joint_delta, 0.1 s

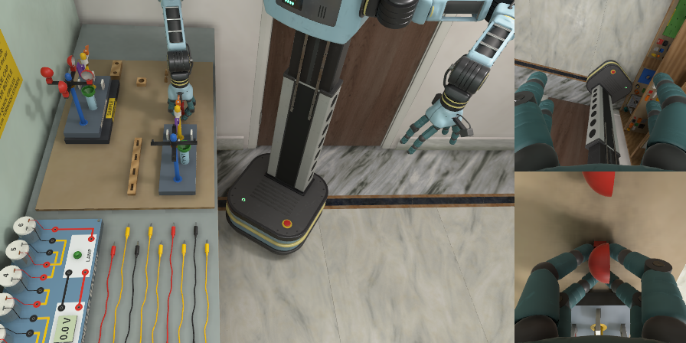R joints 11 66 -56 107 -132 57 98, 325 -308 29, 5 4 -100, -58 82 0, 12, tips 18 -14 131, 19 15 131, -19 9 131, -19 -9 131. L joints 74 124 -79 130 -85 82 -33, 251 469 324, 0 0 -100, 77 -64 0, 112, tips 19 66 131, 19 -66 131, -19 -66 131, -19 66 131. Torso joints 904. Base. Camera 1180 408 1139, -56 -26 -79, -51 85 8

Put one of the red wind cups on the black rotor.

R500500500500500500500497t500502499i500497499m500498499r500502499 B500500500
